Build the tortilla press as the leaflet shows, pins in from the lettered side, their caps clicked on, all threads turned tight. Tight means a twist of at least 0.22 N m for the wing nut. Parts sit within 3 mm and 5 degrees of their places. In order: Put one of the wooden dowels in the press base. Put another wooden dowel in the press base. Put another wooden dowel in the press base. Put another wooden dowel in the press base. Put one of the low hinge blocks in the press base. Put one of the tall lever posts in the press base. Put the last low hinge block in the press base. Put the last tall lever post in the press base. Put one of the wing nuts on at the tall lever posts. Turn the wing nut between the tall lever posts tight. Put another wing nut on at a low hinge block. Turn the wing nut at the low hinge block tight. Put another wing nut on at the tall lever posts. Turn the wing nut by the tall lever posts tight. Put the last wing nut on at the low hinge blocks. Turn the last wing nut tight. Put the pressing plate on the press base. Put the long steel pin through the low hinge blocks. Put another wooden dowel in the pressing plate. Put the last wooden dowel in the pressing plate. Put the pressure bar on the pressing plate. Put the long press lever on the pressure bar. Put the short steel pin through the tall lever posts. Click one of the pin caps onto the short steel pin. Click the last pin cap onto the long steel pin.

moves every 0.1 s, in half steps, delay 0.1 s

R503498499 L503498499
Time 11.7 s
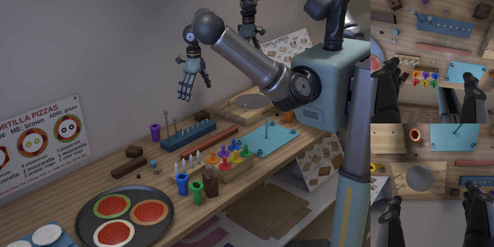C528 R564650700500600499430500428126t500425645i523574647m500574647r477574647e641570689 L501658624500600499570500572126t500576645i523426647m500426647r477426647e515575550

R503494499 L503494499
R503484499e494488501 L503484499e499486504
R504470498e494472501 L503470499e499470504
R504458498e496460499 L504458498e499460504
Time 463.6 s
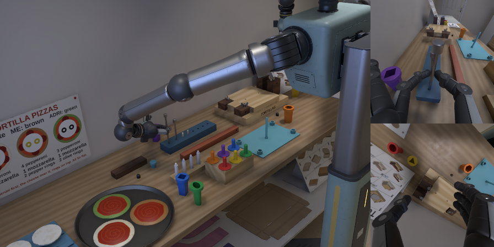C528 R613653729500600500486500401090t500446645i523553646m500553646r477553647e684567711 L465703630566534567571500430005t500512646i523398629m500490648r477397629e490630567

Lt500496498i500501501m500507496r500501501
Lt500493496i500506505m500513493r500504503
Lt500490496m500516493r500507506
Li500506505m500515494r500506505
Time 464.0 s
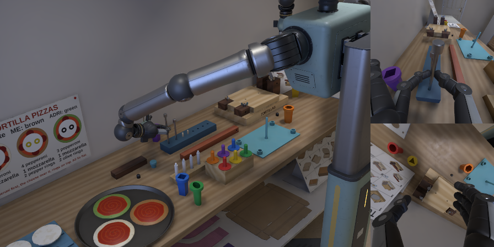C528 R613653729500600500486500401090t500446645i523553646m500553646r477553647e684567711 L465703630566534567571500430003t500512645i523402633m500491646r477401632e490630567

L504494498i500506505m500514494r500506505
L504488498i500507505r500506505
L503484499i500507505r500507505
L503484499i500506504
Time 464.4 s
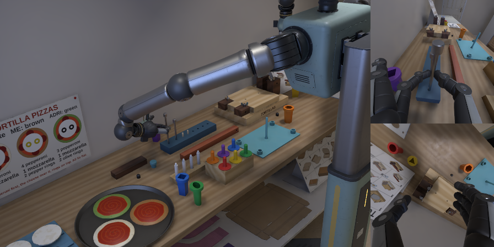C528 R613653729500600500486500401090t500446645i523553646m500553646r477553647e684567711 L465701630566534567571500430003t500511645i523409639m500491647r477409638e489628566

L503486499i500506504
L504488498
L504492498
hold
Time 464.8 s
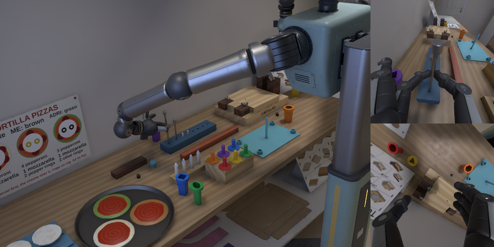C528 R613653729500600500486500401090t500446645i523553646m500553646r477553647e684567711 L465699630566534567571500430003t500511645i523415642m500491647r477414642e488627565

L503496499
hold
L504496498
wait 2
L503484499
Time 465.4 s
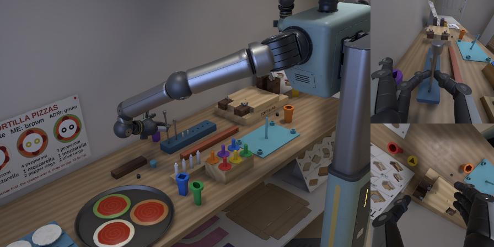C528 R613653729500600500486500401090t500446645i523553646m500553646r477553647e684567711 L465699630566534567571500430003t500511645i523415643m500491647r477414642e488627565

L503472499
L504466498
L504462498
L504446498
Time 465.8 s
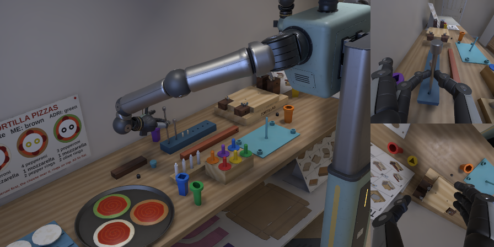C528 R613653729500600500486500401090t500446645i523553646m500553646r477553647e684567711 L465693630566534567571500430003t500511645i523415643m500491647r477414642e487622561

L504428498
L506410499494502501500
L512398501488506504500
L523392501486508507500e493428464
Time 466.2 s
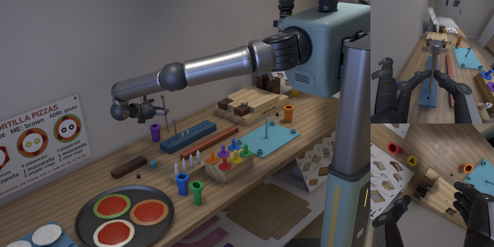C528 R613653729500600500486500401090t500446645i523553646m500553646r477553647e684567711 L466675630566538564570498429003t500511645i523415643m500491647r477414642e485610554

L538398501484508509500e499434451
L558410500483510510500e503448446
L578428502482514512500e505462453
L595452502484514513500e509482455
